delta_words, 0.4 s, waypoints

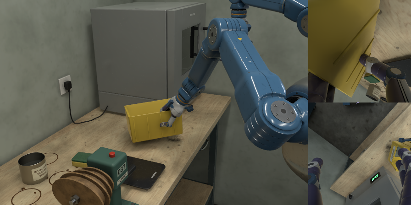R 328 286 1219, 1 100 -1, -95 0 -31, 126, tips 0 -75 146, 12 74 147, -12 74 147. L 22 570 1183, -52 80 28, 16 42 -89, 0, tips 0 7 144, 12 -8 143, -12 -9 147. Camera 701, -1 37 93, 100 2 0

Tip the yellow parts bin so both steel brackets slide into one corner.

R left 1 up 1 tipaway 0 L right 2 up 53 near 83 tipaway 6 tipright 16t500472482i500506498m500530481
